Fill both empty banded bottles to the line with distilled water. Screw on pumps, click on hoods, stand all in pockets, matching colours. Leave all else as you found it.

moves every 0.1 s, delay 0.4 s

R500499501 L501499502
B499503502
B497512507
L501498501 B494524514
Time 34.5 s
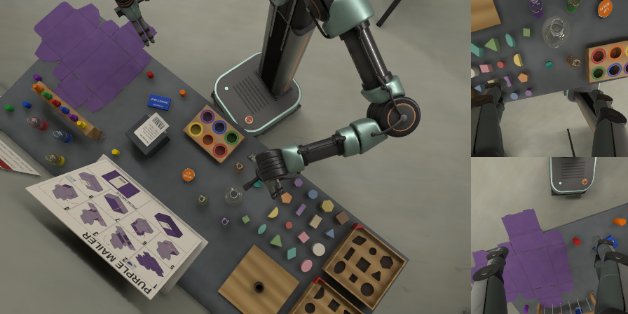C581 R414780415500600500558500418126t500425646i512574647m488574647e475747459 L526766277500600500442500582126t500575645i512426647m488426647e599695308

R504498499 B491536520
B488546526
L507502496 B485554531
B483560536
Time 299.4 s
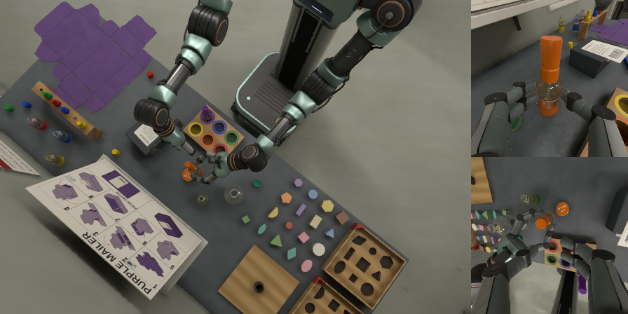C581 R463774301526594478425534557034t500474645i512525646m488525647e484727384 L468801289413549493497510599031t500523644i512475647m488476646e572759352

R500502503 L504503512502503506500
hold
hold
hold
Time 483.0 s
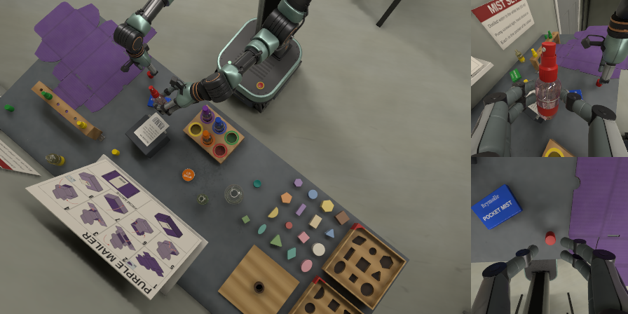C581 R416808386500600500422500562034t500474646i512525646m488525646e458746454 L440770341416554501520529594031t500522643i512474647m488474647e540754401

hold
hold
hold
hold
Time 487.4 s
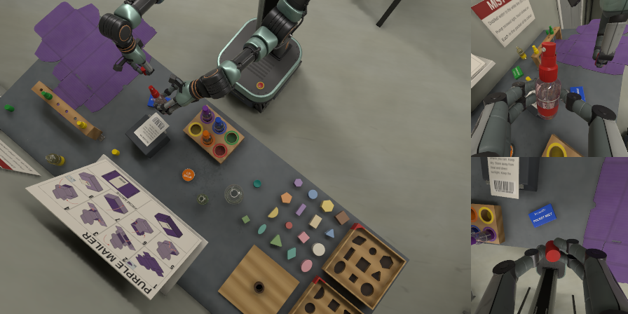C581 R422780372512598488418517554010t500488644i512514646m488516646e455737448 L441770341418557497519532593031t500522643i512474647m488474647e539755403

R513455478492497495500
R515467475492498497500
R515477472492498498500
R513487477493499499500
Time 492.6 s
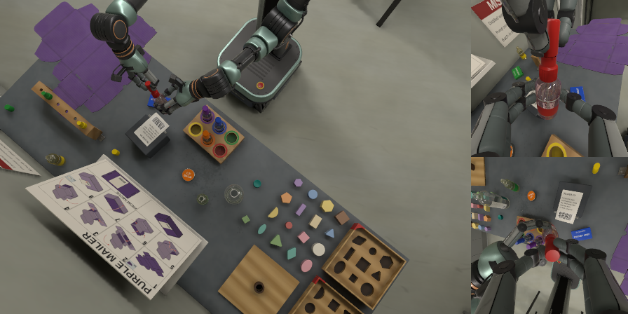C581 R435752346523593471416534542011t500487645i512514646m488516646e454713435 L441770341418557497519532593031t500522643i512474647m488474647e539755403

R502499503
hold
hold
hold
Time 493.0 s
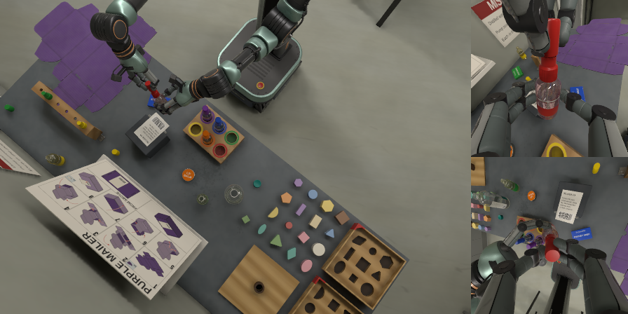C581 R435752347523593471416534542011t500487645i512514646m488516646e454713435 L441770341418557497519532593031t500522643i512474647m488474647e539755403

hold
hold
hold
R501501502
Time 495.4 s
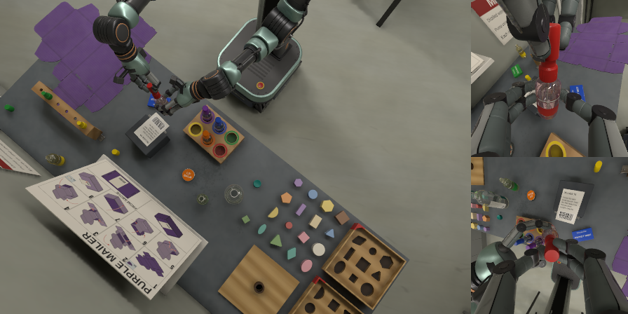C581 R436754346523593471416534542010t500487645i512513645m488515645e455713435 L441772341419558497519531593031t500522643i512474647m488474647e539755402

R503504501 L500498502
R502503501
R502502501
hold
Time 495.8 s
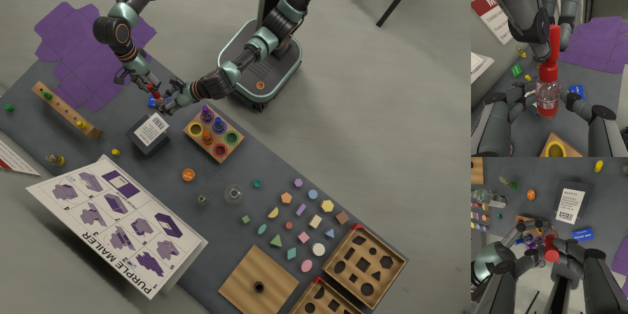C581 R436755346523593471416534542010t500487645i512513645m488515645e455713435 L442772341419558497519531593031t500522643i512474647m488474647e539755402

hold
hold
hold
hold
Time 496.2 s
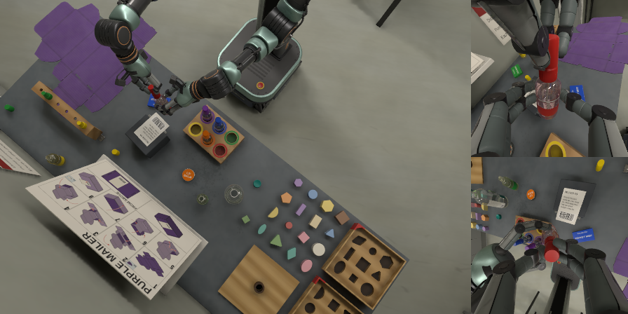C581 R436756345523593471416534542010t500487645i512513645m488515645e455713435 L441772341419558497519531593031t500522643i512474647m488474647e539755402

Rt500523489i500484493m500480492
Rt500509497i500494498m500492498
Rt500499500i500501500m500501500
Rt500498500i500502500m500502500
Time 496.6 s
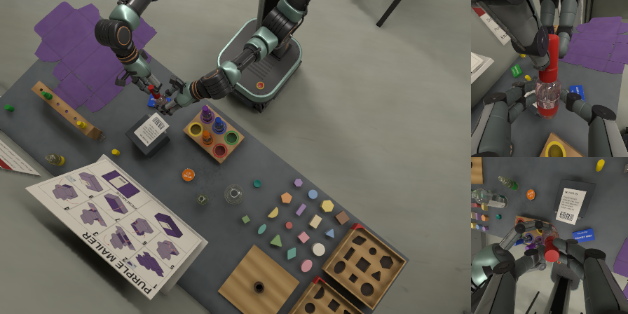C581 R436756345523593471416534542010t500487645i512513645m488515645e455713435 L441772341419558497519531593031t500522643i512474647m488474647e539755402

Rt500497499i500503499m500502499
Rt500497500i500503500m500503500
Rt500490500i500509501m500509500
Ri500511501m500511501 L501499501
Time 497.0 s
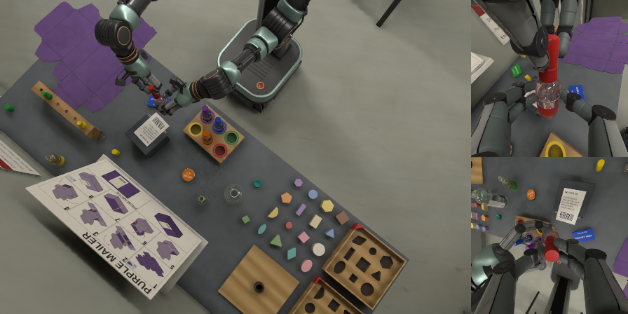C581 R436756345523593471416534542014t500485645i512515646m488517646e455713435 L441772341419558497519531593031t500522643i512474647m488474647e539755402

Ri500507501m500507501
Ri500502500m500500501
hold
hold
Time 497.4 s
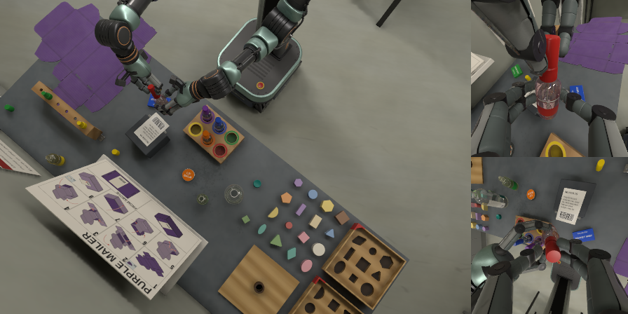C581 R436756345523593471416534542026t500478645i512521646m488523646e455713435 L441771341419558497519531593031t500522643i512474647m488474647e539755402

hold
R500494504
R498489506
R496480508 L500503504501500500500
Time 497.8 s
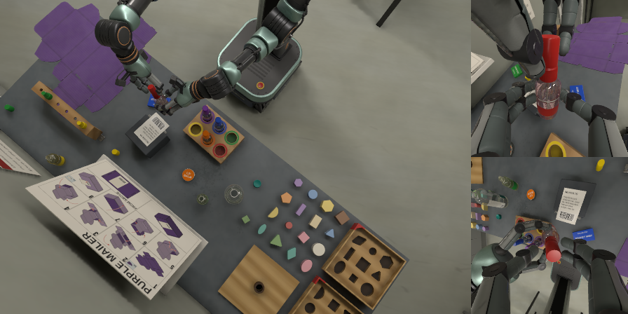C581 R436756345523593471416534542034t500474645i512525646m488525647e455713435 L441772341419558497519531593031t500522643i512474647m488474647e539755402

R494474511500500499500 L500509508502501500500
R494482518500500496500 L499520515505502500500
R495499526500501493500 L498528520508502501500
R498522529500502491500 L497536526510502501500
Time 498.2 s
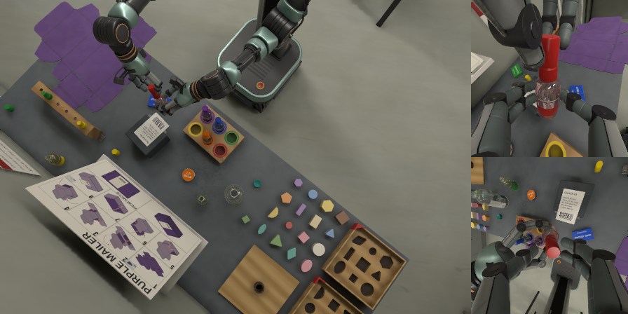C581 R435752346523593471416534542034t500474645i512525646m488525647e454713435 L441772341419558497519531593031t500522643i512474647m488474647e539755403

R501535528499503490500 L497541530511502501500
R504544529499504489500 L498542533512503501500
R505542528499504490500 L499538534512504502500
R505542529499504490500 L502533534510505506500
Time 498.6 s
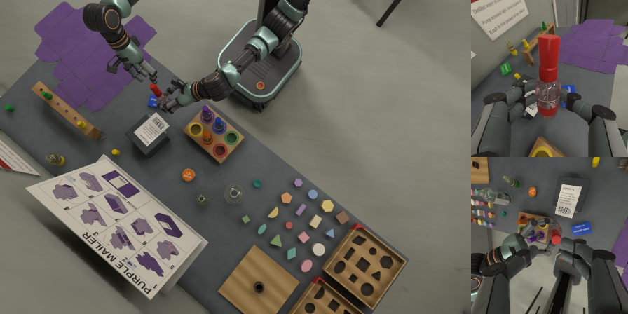C581 R433751355530591470419540543034t500474645i512525646m488525647e452721439 L440783348418557505521521595031t500522643i512474647m488474647e540757406

R506543529498504490500 L506531534510507510500
R507539526498504491500 L510525527508506513500
R507534523498503493500 L512520520506504513500
R506524517499502495500 L510514512504502510500
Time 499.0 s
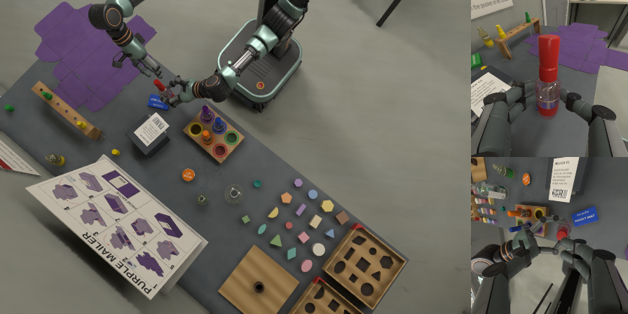C581 R435769366541585467429552547034t500474645i512525646m488525647e453739450 L439800362417552519526506596031t500522643i512474647m488474647e542759410

R504515511499501497500 L507507506503500507500
R502506505 L504503503
R501502502
R501499501
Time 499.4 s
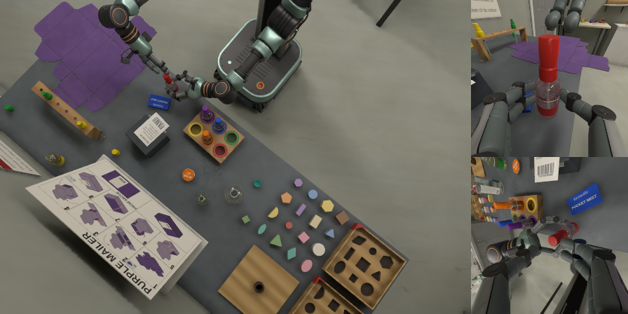C581 R437783375548580463437561548034t500474645i512525646m488525647e455750461 L443808371411535528531503595031t500522643i512474647m488474647e546761410

L501498501
hold
hold
hold
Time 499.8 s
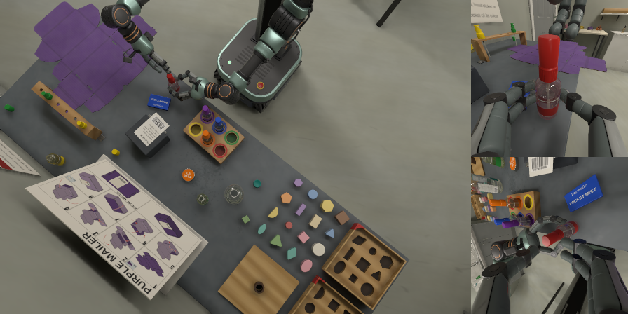C581 R437785376549579463438562548034t500474645i512525646m488525647e455751462 L444810372410532528531502595031t500522643i512474647m488474647e547761410

hold
hold
R500499500
hold
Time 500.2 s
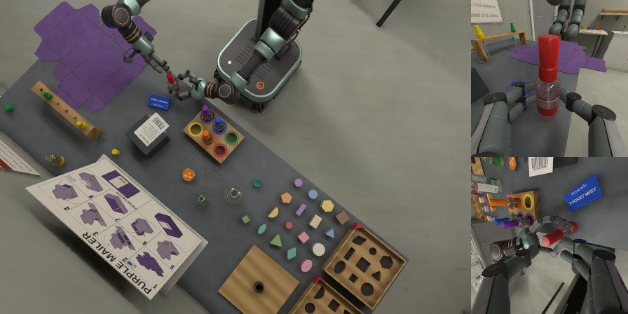C581 R437785376549579463438562548034t500474645i512525646m488525647e455751462 L444809372410532528531502595031t500522643i512474647m488474647e547761410

hold
hold
hold
hold
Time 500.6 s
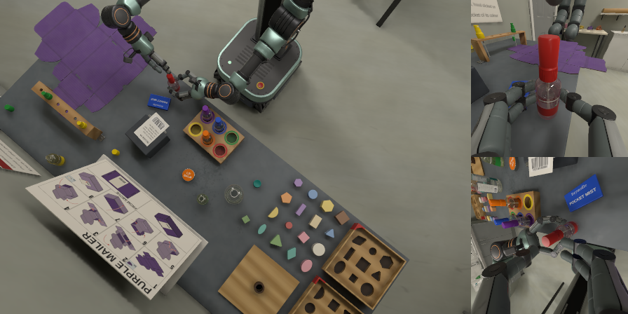C581 R437785376549579463438562548034t500474645i512525646m488525647e455751462 L444809372410532528531502595031t500522643i512474647m488474647e547761410

hold
hold
hold
hold
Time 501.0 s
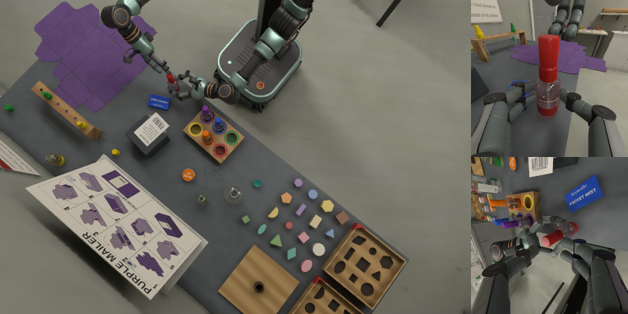C581 R437785376549579463438562548034t500474645i512525646m488525647e455751462 L444809372410532528531502595031t500522643i512474647m488474647e547761410

hold
hold
L501499501
L501501501
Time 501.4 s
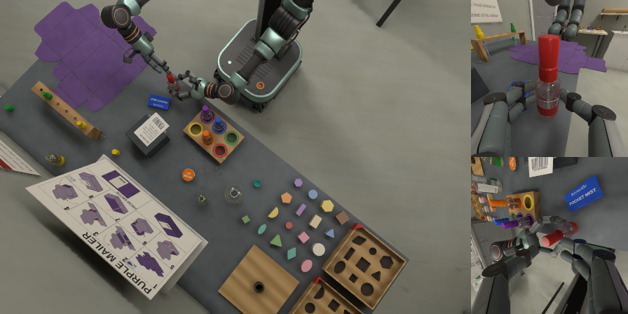C581 R437785376549579463438562548034t500474645i512525646m488525647e455751462 L444809372410532528531502595031t500522643i512474647m488474647e547761410

L501503501
L501504501499500501500
L501505501
L501504501
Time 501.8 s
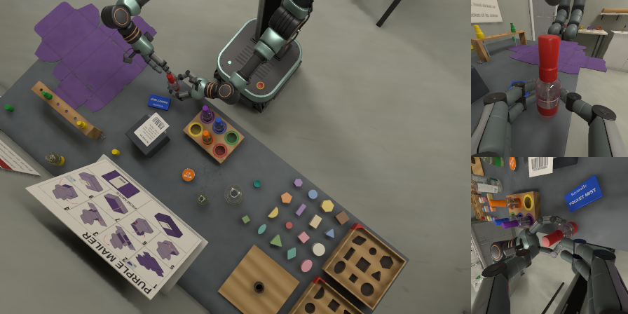C581 R437785376549579463438562548034t500474645i512525646m488525647e455751462 L444810372410532528531502595031t500522643i512474647m488474647e547761410

L501504500
L501503500
L501498501
hold
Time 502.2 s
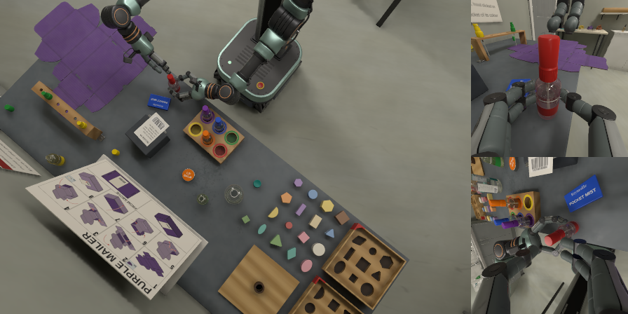C581 R437785376549579463438562548034t500474645i512525646m488525647e455751462 L444812372409532528531503595031t500522643i512474647m488474647e546761409

hold
hold
hold
hold
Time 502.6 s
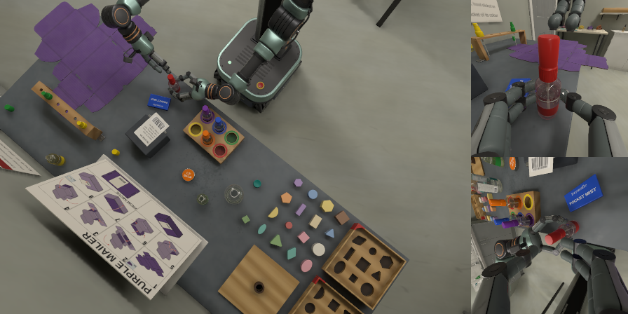C581 R437785376549579463438562548034t500474645i512525646m488525647e455751462 L444812372409532528531503595031t500522643i512474647m488474647e546761409

hold
hold
R501504500
R501509500
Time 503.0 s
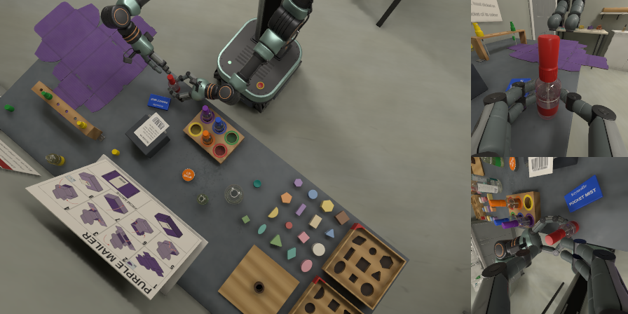C581 R437785376549579463438562548034t500474645i512525646m488525647e455751462 L444812372409532528531503595031t500522643i512474647m488474647e546761409

R501512501
R501512501
R500510501
R501508501500499500500
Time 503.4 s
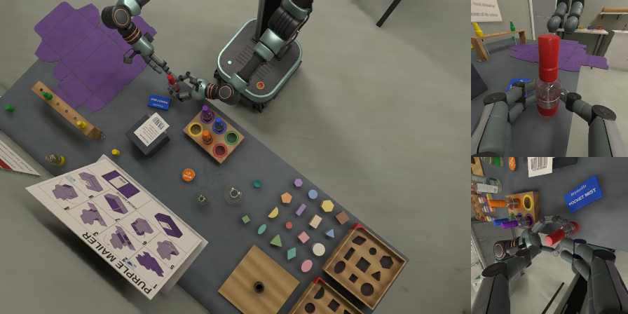C581 R437787376549579463438562548034t500474645i512525646m488525647e455751462 L444812372409532528531503595031t500522643i512474647m488474647e546761409

R501506501
R501505500
R501503501
hold
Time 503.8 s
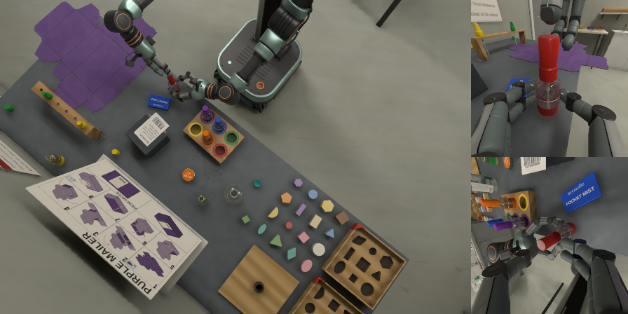C581 R437792376549579463437562548034t500474645i512525646m488525647e455751462 L444812372409532528531503595031t500522643i512474647m488474647e546761409

hold
hold
hold
R500501501
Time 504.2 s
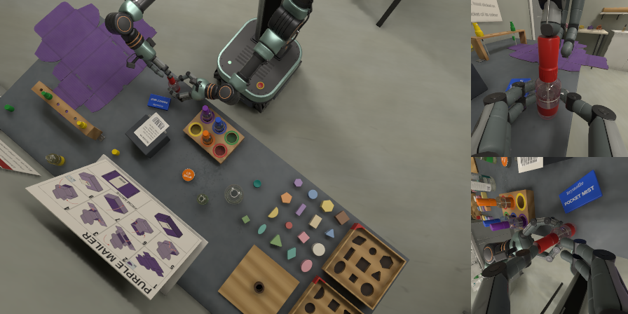C581 R437793376549579463437562547034t500474645i512525646m488525647e455751462 L444812372409532528531503595031t500522643i512474647m488474647e546761409

R500504501
R499506502
R499508503
R499510503t500503500
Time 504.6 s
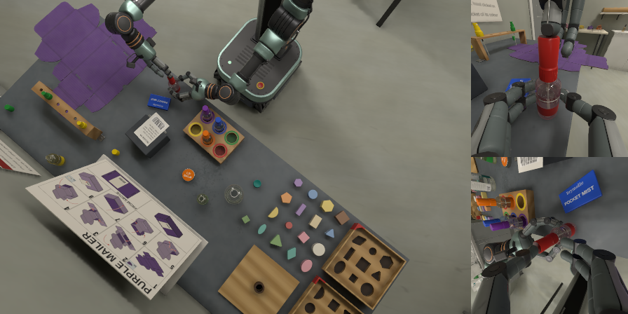C581 R437793376549579463437562547034t500474645i512525646m488525647e455751462 L444812372409532528531503595031t500522643i512474647m488474647e546761409

R499511503
R500513503t500507500
R500514503t500510500
R500516503t500513499 L500499501
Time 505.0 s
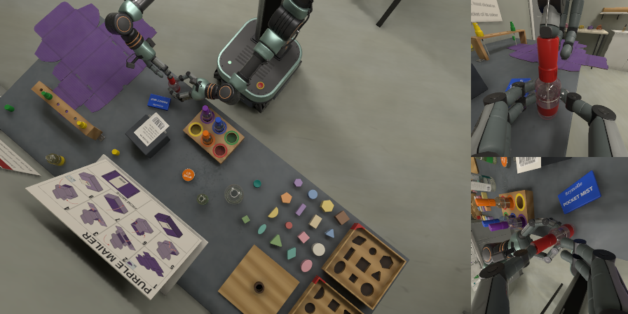C581 R437795376550578462437563547039t500468646i512525646m488525647e454751463 L444812372409532528531503595031t500522643i512473647m488474647e546761409

R500518503t500515499
R500520503t500518498
R500521503t500520497
R501521503t500523497
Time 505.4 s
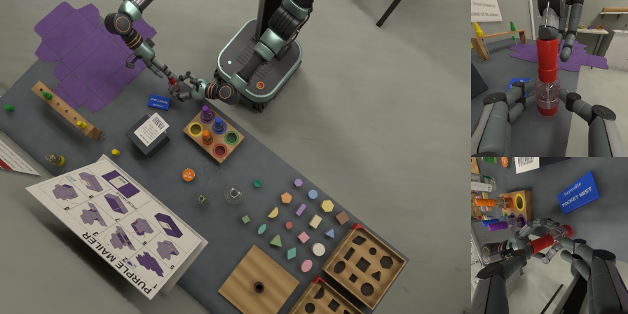C581 R436796376551577461438564545043t500464647i512525646m488525647e453751463 L444812372409532528531503595031t500521643i512473647m488474647e546760408

Rt500526496
Rt500528495
Rt500530494
Rt500532493
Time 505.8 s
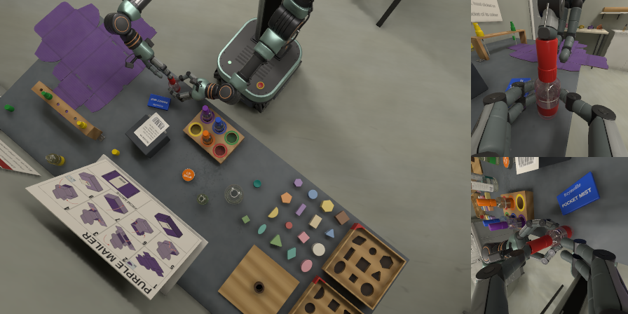C581 R435796376552576460438565544046t500462647i512525646m488525647e452750463 L444812372409532528530503595031t500521643i512473647m488474647e546760408

Rt500533493
Rt500534492
R501518503t500534492
R502514503t500533491
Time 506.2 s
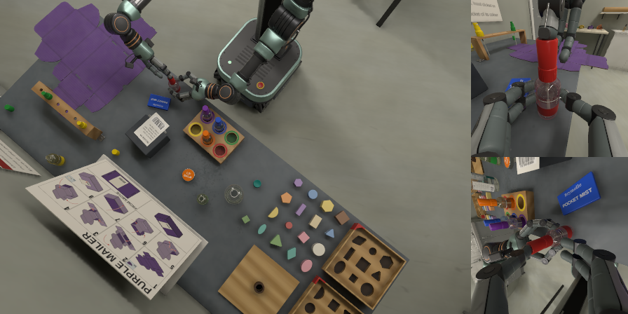C581 R436796376552575460439566544044t500463646i512525646m488525647e452750463 L444812372409532528530503595031t500521643i512473647m488474647e546760408

R503510502t500532491
R503505501
R503500501
R504497500
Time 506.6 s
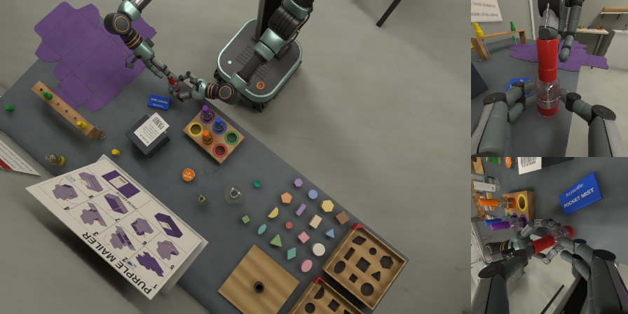C581 R436795376552576460438566544038t500470646i512525646m488525647e453750463 L444812372409532528531503595031t500521643i512473647m488474647e545760408

R504495500t500518493
R503494500t500512495
R503494501t500504498
Rt500494502
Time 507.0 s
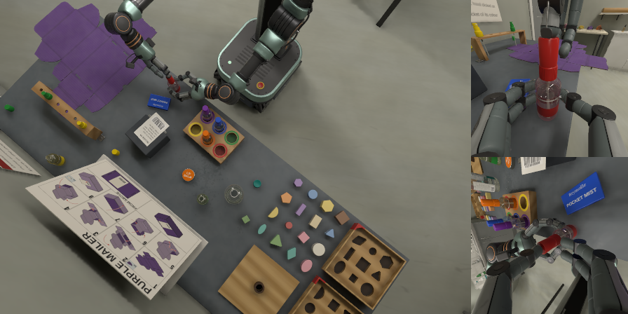C581 R437792375551577462438563546023t500485643i512525646m488525647e454751462 L443812372410532528531503595031t500522643i512474647m488474647e545760409

R502498501t500482506
Rt500481506
Rt500486504
hold
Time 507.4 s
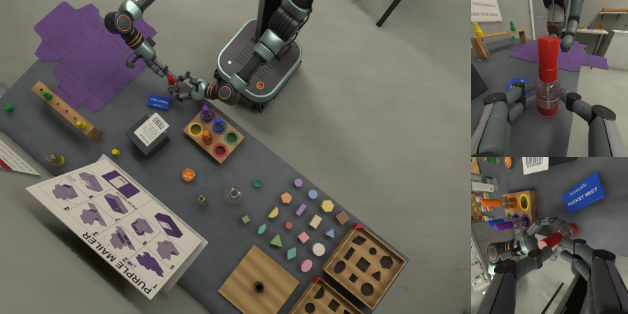C581 R438791375549579463437562548014t500494639i512525646m488525647e455751461 L444812372410532528531503595031t500522643i512474647m488474647e546761409

Rt500497500
hold
Rt500499500
R501498501
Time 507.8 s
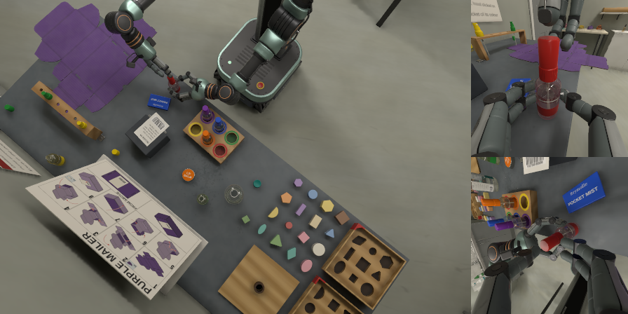C581 R438791375549579463437562548032t500476645i512525646m488525647e456751461 L444812372409532528531503595031t500522643i512474647m488474647e546761409

R499494502
R497487503 L501498501
R493474506499499501500 L501494501
R491465508498496502500 L501487501
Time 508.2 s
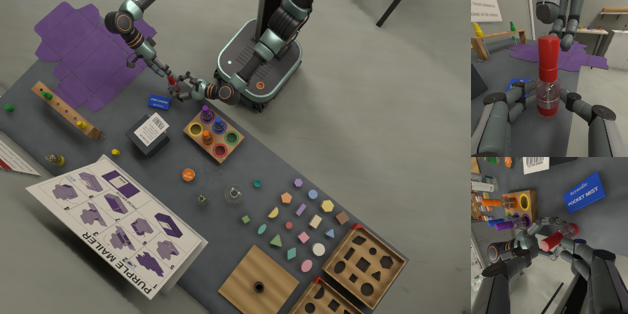C581 R438791375549579463437562548034t500474645i512525646m488525647e456751461 L444812372409532528531503595031t500522643i512474647m488474647e546761409

R491472507493483506500 L502476500499499500500
R493484505488468510500 L504465497499497499500
R496496502484459512500 L509457491498494500500
R497500500483457512500 L514454484497491500500
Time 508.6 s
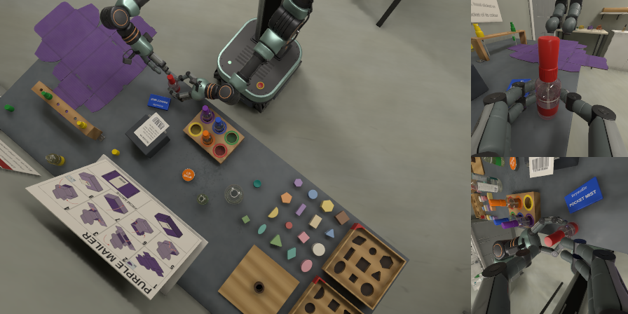C581 R436782376549579463435561545034t500474645i512525646m488525647e454750461 L444810372410532528531503595031t500522643i512474647m488474647e547761410

R498501500483457512500 L518458475498491500500
R498500500482456513500 L520461466499493501500
R497501500482456513500 L521467461500494502500
R497501499483455513500 L522471459500495502500
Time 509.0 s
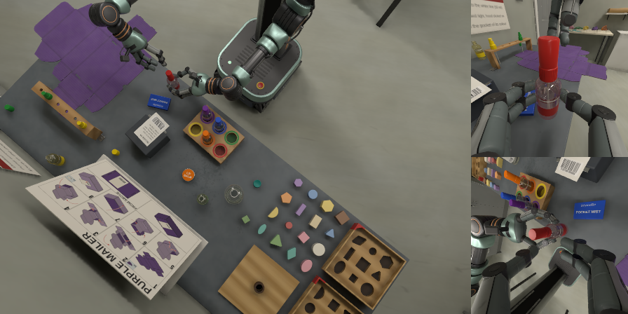C581 R433778377554580473416554494034t500474645i512525646m488525647e449743457 L447794368408534520523506597031t500522643i512474647m488474647e552765417

R497501499484456512500 L523475459500495502500
R497500500483454512500 L525475457500495502500
R497500501484455511500 L527479460501494502500
R496499502485453511500 L530479459500494502500
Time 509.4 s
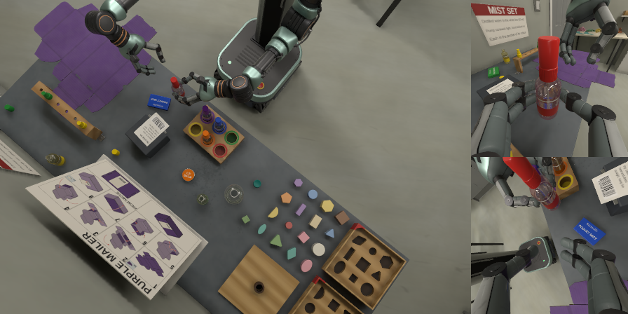C581 R431779377552584486431531434034t500474645i512525646m488525647e447735451 L455781353406533511514506599031t500522643i512474647m488474647e559765409

R496498502486454510500 L533482461500494501500
R496498501486453509500 L535484461500494501500
R496499500487453509500 L536492463500493500500
R494498499488452509500 L537499464500493500500
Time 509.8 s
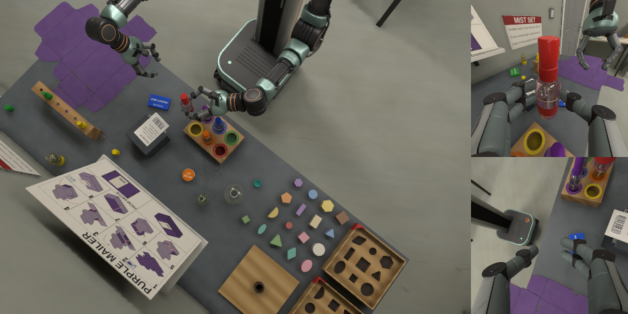C581 R429780377543590498484506401034t500474645i512525646m488525647e447729446 L466772335405530504506506600031t500522643i512474647m488474647e568762398

R494498498489452508500 L535512467500492500500
R494499498490453508500 L530525471500491501500
R493499497490453508500 L520538479501491500500
R492499496490452507500 L511546486502492499500
